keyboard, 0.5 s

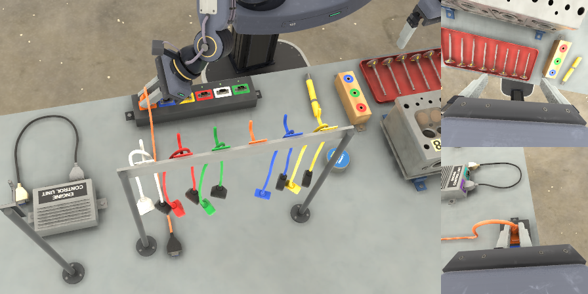R -127 889 592, -69 71 -16, -23 0 97, 16. L 514 780 715, 0 100 0, -94 0 -35, 110. Camera 953, 5 88 47, 100 -5 0

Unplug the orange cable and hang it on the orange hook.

R> x16
